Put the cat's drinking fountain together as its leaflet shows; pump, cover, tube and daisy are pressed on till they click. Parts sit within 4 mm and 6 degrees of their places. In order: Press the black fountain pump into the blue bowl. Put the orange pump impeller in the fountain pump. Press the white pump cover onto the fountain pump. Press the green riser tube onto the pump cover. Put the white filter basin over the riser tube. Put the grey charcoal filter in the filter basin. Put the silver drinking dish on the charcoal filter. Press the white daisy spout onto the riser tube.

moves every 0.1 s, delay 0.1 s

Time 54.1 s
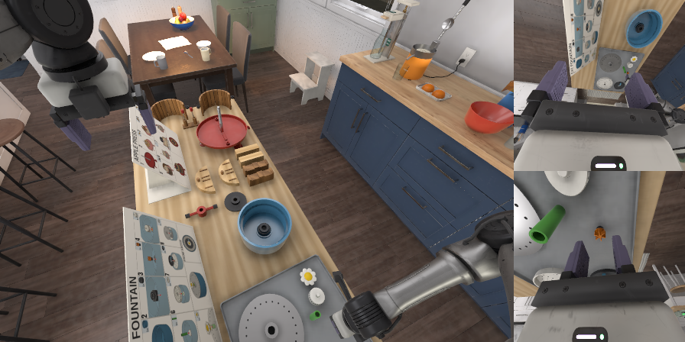C551 R562697264500600500592500539040e626605289 L439565319500600500592500540094e407532245

R501510500
R500505499
hold
hold
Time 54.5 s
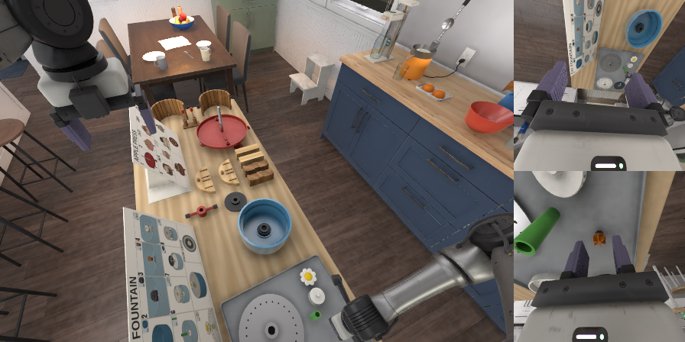C551 R562701263500600500592500539040e624608289 L440565319500600500592500540094e407532245

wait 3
R500506500
R500511500
R499512500
R500511500
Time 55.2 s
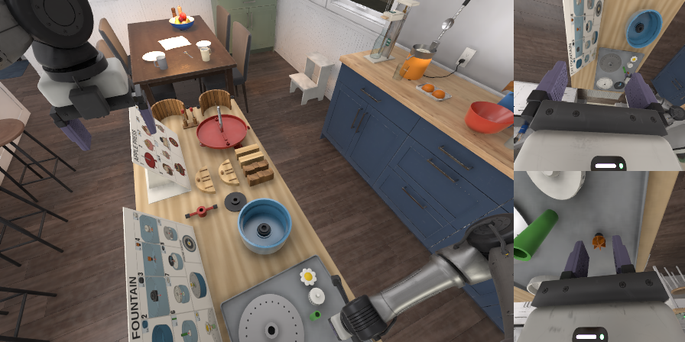C551 R562704264500600500592500539040e623609289 L440565319500600500592500540094e407532245

R500507499
hold
hold
R500500501500500500469
hold
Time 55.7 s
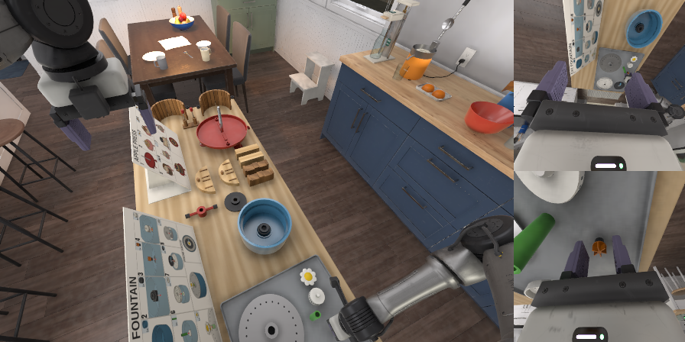C551 R562707263500600500592500539040e622611289 L440565319500600500592500540094e407532245

hold
hold
hold
hold
